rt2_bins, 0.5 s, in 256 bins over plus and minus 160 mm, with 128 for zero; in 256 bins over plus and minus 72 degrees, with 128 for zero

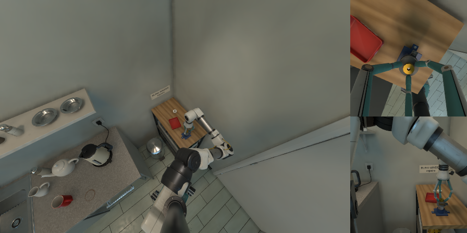R 172 -552 106, 0 0 -100, -91 41 0, 37, tips 0 -25 200, 22 13 200, -22 12 200. Base. Camera 5 -70 1198, 28 -44 -85, -85 -53 0

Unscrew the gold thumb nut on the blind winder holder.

0 128 128 127 128 128 25 201 128 128 128 128 128 128 128 128 128 128 128 128
